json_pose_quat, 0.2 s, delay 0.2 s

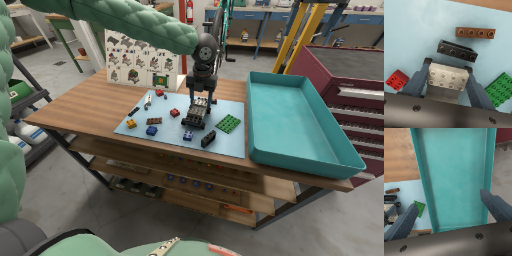R 735 -305 297, 0 0 -100, 0 -100 0, 110. L 642 28 55, 0 0 -100, -20 -98 0, 63. Camera 140 7 418, 69 8 -72, 11 -99 0
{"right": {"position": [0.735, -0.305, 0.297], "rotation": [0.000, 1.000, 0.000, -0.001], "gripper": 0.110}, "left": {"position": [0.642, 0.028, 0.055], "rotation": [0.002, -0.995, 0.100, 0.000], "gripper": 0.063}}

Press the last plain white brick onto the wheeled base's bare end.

{"right": {"position": [0.736, -0.305, 0.297]}, "left": {"position": [0.643, 0.028, 0.053], "rotation": [0.000, -0.995, 0.100, 0.000], "gripper": 0.053}}
